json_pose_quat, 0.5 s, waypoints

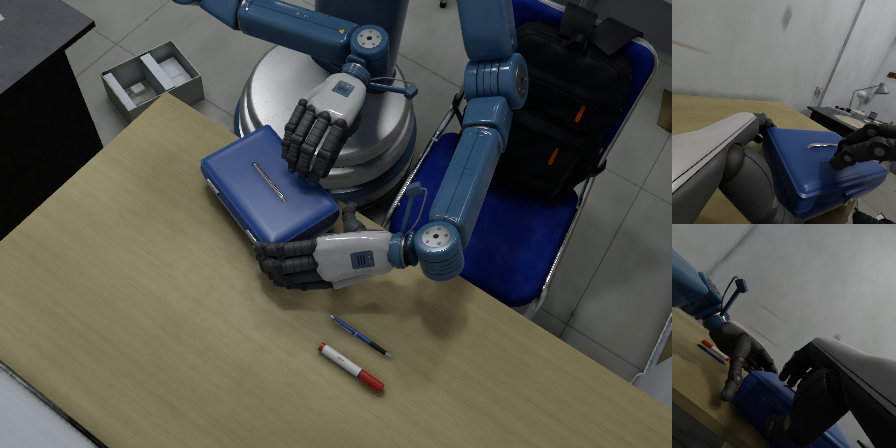R 574 337 84, 71 10 -69, 69 9 72, 64, tips 21 24 177, 30 109 178, 6 109 178, -18 110 173, -39 113 155. L 669 376 42, -23 -79 -57, -92 37 -14, 136, tips 21 38 161, 30 -176 158, 5 -174 162, -18 -172 157, -40 -167 130. Camera 1191 715 1177, -43 -23 -87, -57 82 7
{"right": {"position": [0.574, 0.337, 0.084], "rotation": [0.255, 0.605, 0.693, 0.296], "gripper": 0.064, "thumb": [0.021, 0.024, 0.177], "index": [0.030, 0.109, 0.178], "middle": [0.006, 0.109, 0.178], "ring": [-0.018, 0.110, 0.173], "little": [-0.039, 0.113, 0.155]}, "left": {"position": [0.669, 0.376, 0.042], "rotation": [0.343, 0.469, -0.753, 0.309], "gripper": 0.136, "thumb": [0.021, 0.038, 0.161], "index": [0.030, -0.176, 0.158], "middle": [0.005, -0.174, 0.162], "ring": [-0.018, -0.172, 0.157], "little": [-0.040, -0.167, 0.130]}}

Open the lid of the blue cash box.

{"right": {"position": [0.573, 0.337, 0.084], "rotation": [0.256, 0.606, 0.694, 0.292], "gripper": 0.063, "thumb": [0.021, 0.023, 0.177], "ring": [-0.018, 0.109, 0.173]}, "left": {"position": [0.667, 0.375, 0.040], "rotation": [0.346, 0.464, -0.756, 0.305], "thumb": [0.022, 0.028, 0.168], "index": [0.030, -0.178, 0.154], "middle": [0.005, -0.176, 0.158], "ring": [-0.018, -0.165, 0.163], "little": [-0.040, -0.149, 0.145]}}
